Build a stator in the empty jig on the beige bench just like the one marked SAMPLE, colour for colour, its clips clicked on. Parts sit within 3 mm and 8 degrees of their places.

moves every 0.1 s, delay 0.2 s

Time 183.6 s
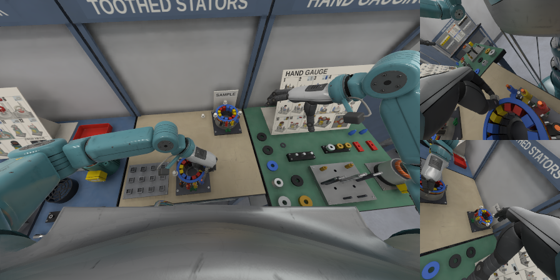C559 R561589327500600500429500570096t515470612i521623613m504624614e616576262 L493630297502600499400502509002t515464624i516440625m506455563e399579285

hold
hold
L501500500t501493498i501507498
L500501500t500499500i500499500
Lt500501500
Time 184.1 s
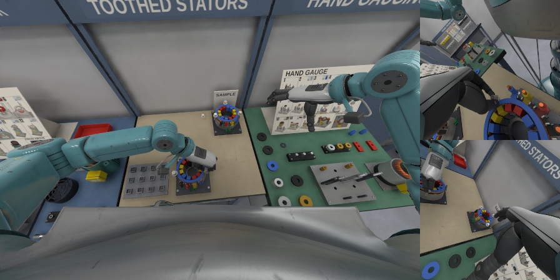C559 R561589327500600500429500570096t515470612i521623613m504624614e616576262 L494629297502600499400502508002t516465624i516441625m506455563e399579285

L500499500t500501500i500498500
L500495500t500502500i500499500
L499491503500499500500t500503500i500498500
L498488520502494500500t500507500i500494500m500502503
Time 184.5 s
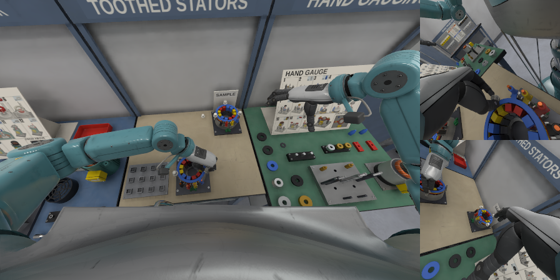C559 R561589327500600500429500570096t515470612i521623613m504624614e616576262 L494629297502600499400503508005t515466624i516438626m506455563e399579285

L498488539504489500500i500495500m500501503
L497493553505485501500m500501507
L497499561505483501500m500500506
L497502564505482501500t500501500m500499505
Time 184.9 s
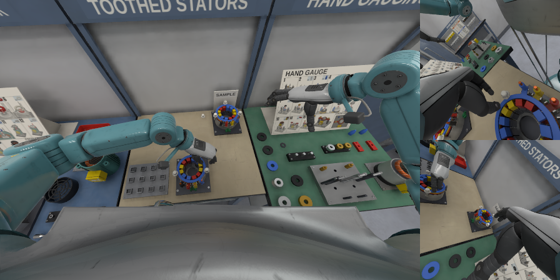C559 R561589327500600500429500570096t515470612i521623613m504624614e616576262 L493624309502600503400502498013t515473624i516433626m506456565e400576288

L497503564506482501500m500499503
L497503564506482502500i499500500m500500502
L497504564506481503500m500500502e523495515
L497504565506481503500
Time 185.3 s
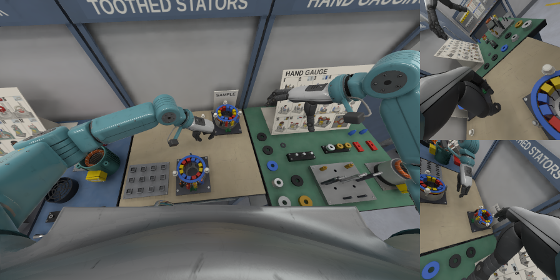C559 R561589327500600500429500570096t515470612i521623613m504624614e616576262 L491625336499600510404502472015t515474624i516432626m506456571e407576293

L497504565506482503500m500500502
L498509563506482504500
L498518559506482504500
L499533545505483504500
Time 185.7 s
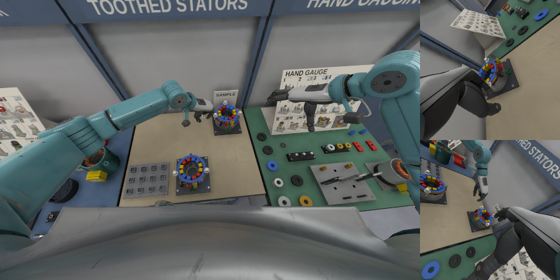C559 R561589327500600500429500570096t515470612i521623613m504624614e616576262 L490627363491598515415500447015t515474624i515432626m507456573e421573299

L500544528504486503500
L500533512503492502500
hold
L500502500
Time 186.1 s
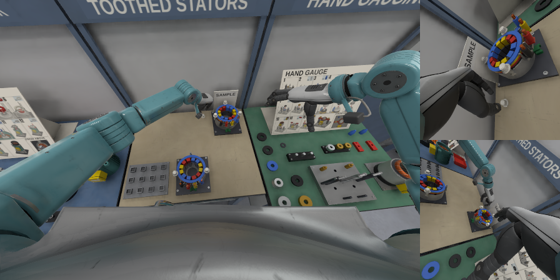C559 R561589327500600500429500570096t515470612i521623613m504624614e616576262 L489641380483597517429499430015t515474624i515432626m507456574e438575300

L500501500501500501500
hold
hold
L499507501
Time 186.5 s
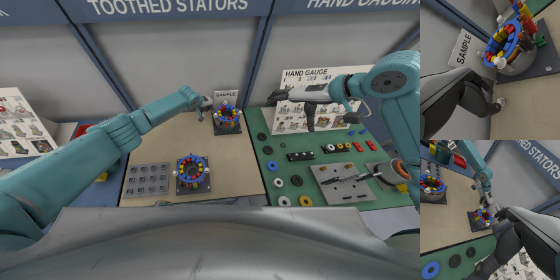C559 R561589327500600500429500570096t515470612i521623613m504624614e616576262 L489642380481597518429500429015t515474624i515432626m507456574e438575300

L498513503
L498516504
L498515504
L499509502
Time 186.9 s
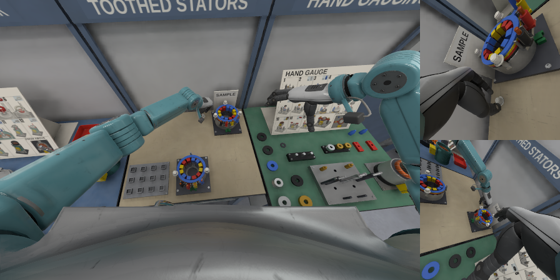C559 R561589327500600500429500570096t515470612i521623613m504624614e616576262 L488646381481597518429500429015t515474624i515432626m507456574e442576300

L500503500
hold
hold
hold
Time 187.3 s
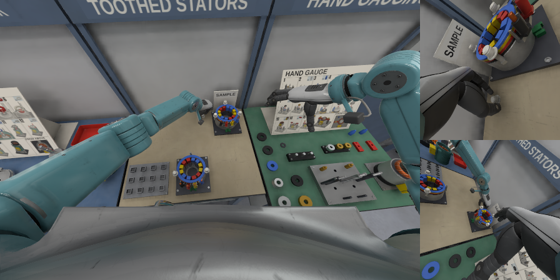C559 R561589327500600500429500570096t515470612i521623613m504624614e616576262 L488649382482597518429500429015t515474624i515432626m507456574e445576300

Lt500495500i500506500
L499500501
Li501506500
Lt500496500i501507500
Lt500496500i501506500
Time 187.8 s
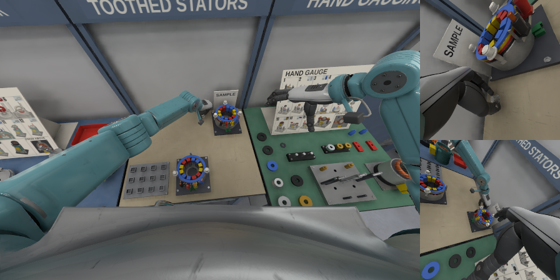C559 R561589327500600500429500570096t515470612i521623613m504624614e616576262 L488649382481597518429500429008t515470624i515437626m507456574e445576300

Li501506500
Lt500499500i500503499
Lt500495498i501507497m500500498
Lt500492497i501509496m500500497
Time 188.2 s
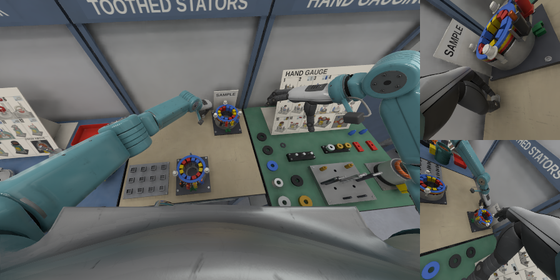C559 R561589327500600500429500570096t515470612i521623613m504624614e616576262 L488649382481597518429500429004t515468625i516441626m507456574e445575300

Lt501491497i501507497
Lt501490498i501507498m500500497
Lt501491498m500500497
Li501508498m500500497
